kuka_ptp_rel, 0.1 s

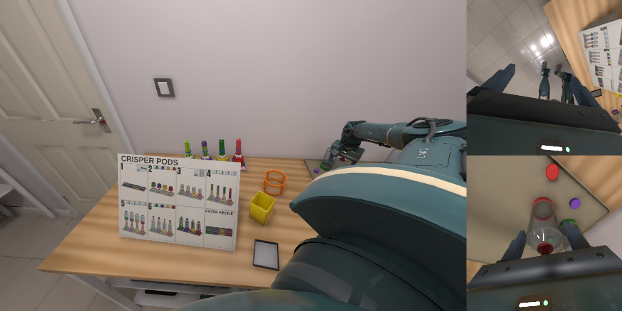R joints 69 97 -99 51 -77 60 -137, 194 -812 98, -1 -20 -98, 100 0 -1, 74. L joints 129 42 -111 89 118 -97 43, 473 236 385, 0 0 -100, 0 -100 0, 110. Torso joints 425. Base. Head -41 36. Camera 96 -58 569, 61 -53 -59, -66 -75 0

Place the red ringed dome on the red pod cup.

R: GRIP(63.1)
